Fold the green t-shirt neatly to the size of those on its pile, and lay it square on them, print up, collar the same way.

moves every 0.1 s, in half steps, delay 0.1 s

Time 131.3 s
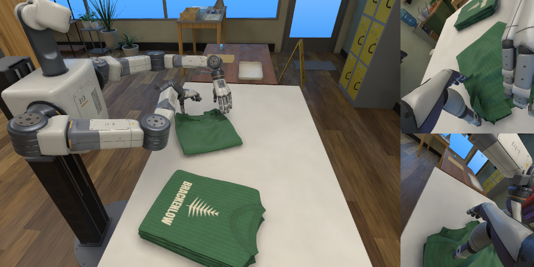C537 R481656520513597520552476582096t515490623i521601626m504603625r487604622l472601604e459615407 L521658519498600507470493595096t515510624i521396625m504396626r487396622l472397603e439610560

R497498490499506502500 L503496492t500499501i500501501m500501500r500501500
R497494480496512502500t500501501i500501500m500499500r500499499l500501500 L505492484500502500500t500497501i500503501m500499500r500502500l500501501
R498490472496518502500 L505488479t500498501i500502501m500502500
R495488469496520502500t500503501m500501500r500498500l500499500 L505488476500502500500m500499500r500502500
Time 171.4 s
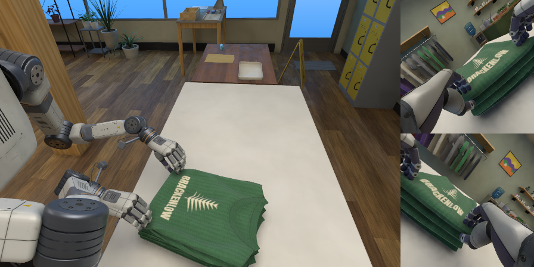C537 R451657355544589490587455480025t514526624i521566626m504567625r488566621l473567609e446588302 L471657404536590475426544551026t515474625i521433625m504433626r487433622l472431609e357637438

R496494502501500506500t500497500r500504500e499506484 L496494502504500505500
R496494502501500506500t500496500i500504500m500504500r500504500l500504500e499506484 L496492502504500505500t500504500i500496500m500496500r500496500l501495500
R497492500503500507500t500497500i500503500m500503500r500503500l500503500 L497490500504500505500t500503500i500497500m500497500
R497492500503500507500t500495500i500505500m500504500r500505500l500504500 L497490500504500505500t500505500i500496500m500496500r500496500l500496500
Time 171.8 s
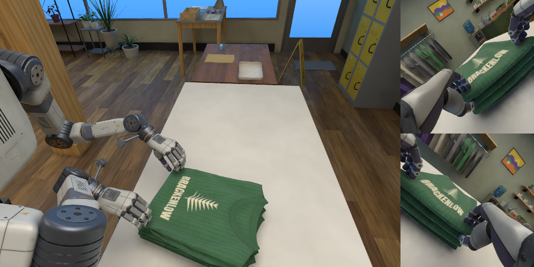C537 R450656355540591490589459480032t515523624i521571626m504571626r488571622l473573609e445589299 L470656405534591477425541552033t515477625i521429625m504429626r487428622l472426609e358637439

R499488502503500507500m500504500l500504500 L497490500505500506500i500497500m500497500l500497500
R499486502501500506500t500495500i500504500m500504500r500504500l500504500 L499488502505500506500t500505500i500496500m500496500r500496500l500496500
R499484502500500507500i500503500m500504500r500503500l500504500 L499486502505500506500i500496500m500496500r500497500l500497500
R499484502501500508500t500495500i500504500m500504500r500504500l500504500e510476497 L499484502504500505500t500504500i500496500m500496500r500496500l500496500
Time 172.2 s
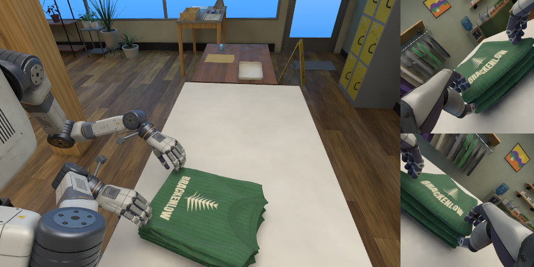C537 R450654355536593492591463479042t515518624i521576626m504576626r487576622l473578609e446588297 L470654405530593480423536553042t515482625i521425625m504424626r487424622l473422609e360637439

R499482502503500510500i500504500m500504500r500504500l500503500e511468498 L498480499505500506500t500504500i500496500m500496500r500496500l500496500
R498480499503498507500t500495500i500505500m500504500r500505500l500504500e510466500 L498478499504500508500t500505500i500496500m500496500r500495500l500496500
R500478500501500508500m500503500l500504500e510466497 L498478499504500508500i500496500m500496500l500497500
R500478500501500508500t500495500i500505500m500504500r500505500l500504500e510466497 L500478500504500508500t500505500i500495500m500495500r500495500l500496500
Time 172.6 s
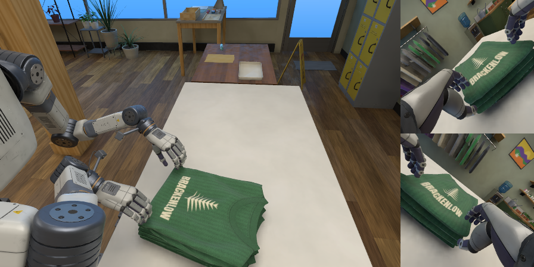C537 R449650356531595493593468479052t515513625i521581626m504581626r487581622l473583610e448583297 L469650405526595483422531554052t515487625i521419625m504419626r487419622l472417609e363637440

R500476500503500510500m500504500l500503500e508464496 L501476498505500506500l501499500
R500476500503500510500e507466493 L500476500505500506500l500498500
R500482500e505476496 L500482500504500505500
L500492500
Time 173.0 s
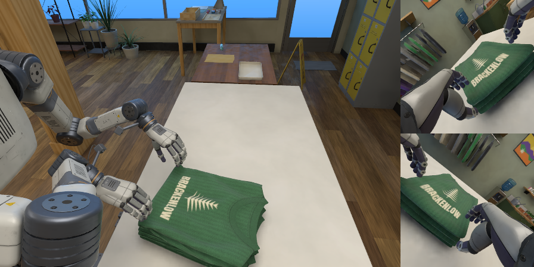C537 R449646356526596494594474479061t515509625i521585626m504585626r487586622l473588609e450576296 L469646405522596485421526555061t514491625i521415625m504415626r487414622l473414609e367637442

hold
hold
R502490497t501498500i500502500m500502500r500502500l500502499 L500488503500502500500t501503500i500497500m500497500r500497500l500497500
R506478495499498502500t501495500i500505500m500505500r500505500l500505498e506468492 L498474506t501506500i500494500m500494500r500494500l500495499
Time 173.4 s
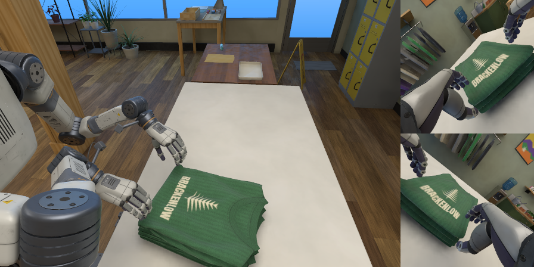C537 R449645356524597495595476479062t515508625i521586626m504586626r487586622l473588609e450575296 L469645405520597486420524555062t514492625i521415625m504414626r487414622l472412609e369637443

R510466490500496503500t500495500e505456486 L498460513498504499500
R510462490500496503500t500494500i500505500m500505500r500505500l500505499 L497456515t500506500i500494500m500494500r500494500l500496498
R511458485500496503500t500495500i500504500m500504500r500504500l500503499 L498452520500504497500t500505500l500496498
R511454485500496503500t500494500i500506500m500506500r500506500l500504498 L498448520500504497500t500506500i500494500m500494500r500494500l500494497e519486531
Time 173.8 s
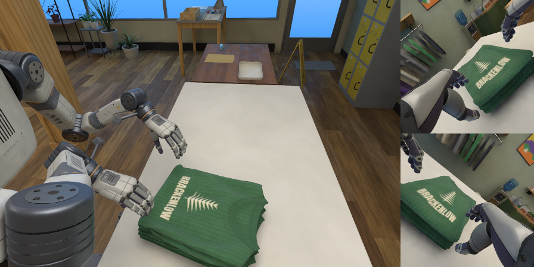C537 R451638354522597495595477481074t515502625i521592626m504592626r487592622l472595607e451568293 L468637408520597485422525557077t515499625i521407625m504407626r487407622l472407608e371635446

R513450482500494503500 L500446524497504498500e521482535
R514448481500494503500t500495500i500505500m500506500r500506500l499506497 L500446527497504498500t500505500i500495500m500495500r500495500l499493497e524482532
R515448479500494503500 L500446530498504499500e522482528
R515446479499494502500t500496500i500504500m500505500r500504500l499506497 L503446534500504497500t500504499i500496500m500495500r500496500l499494497
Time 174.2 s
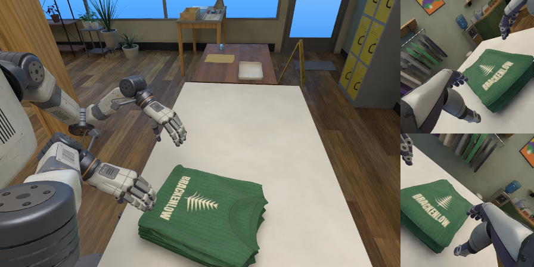C537 R453628350521598496596479484088t515495625i521598626m504598626r487599622l473595607e451560286 L468626413522596483424527559090t515506625i521401625m504401626r487401622l472403606e374632452

R515446476500494500500l499506497 L503448537497506498500
R513448475500494500500t500497499i500503499m500503499r500504500l499506497e487442456 L503450540497506498500t500503499i500497499m500496499r500496499l500497498
R514448473500494500500 L503450544497504498500
R513450475500494500500t500497499i500503499m500503500r500503500l499505498 L503454544498504496500t500503499i500498499m500498500r500497500l500496498
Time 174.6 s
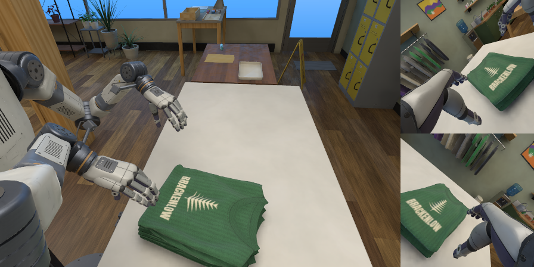C537 R456618346520598497597479488095t515492624i521601626m504603625r487603622l472600605e449550277 L469616420523596481426530561096t515509624i521398625m504396625r487396622l472400604e379628457

R513454475500494500500 L504456545
R512456474500494500500t500497499i500505498m500502500r500502500 L505460544497504498500i500495498m500498500r501498500
R512460474500494500500 L505464544t500501500
R510464475i500503499m500501500l500501499 L505470541497502498500
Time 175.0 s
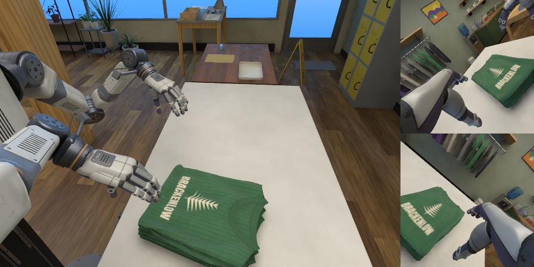C537 R458608341521598498598479492096t515489623i521602625m504605625r487606622l472604603e445542268 L470607429524595479428532562096t515511623i521399626m503394625r488394622l472396602e382624462

R511468478500496500500 L505474538500502497500
R509474481500496500500l501500500 L505480531500502497500
R505484489l501499501 L503488520
hold
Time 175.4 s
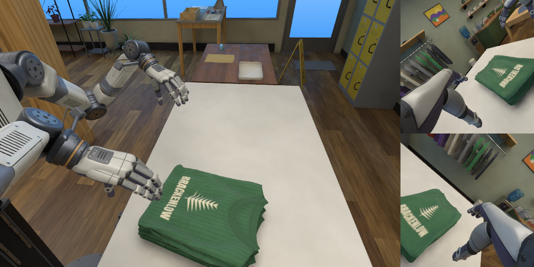C537 R460603337521598499598479495096t515488623i521605624m504606625r487607622l472604602e441538260 L470603435526594478430534563096t515512623i521399626m503394625r488393621l472396602e384621465

Rl500501500
hold
hold
hold
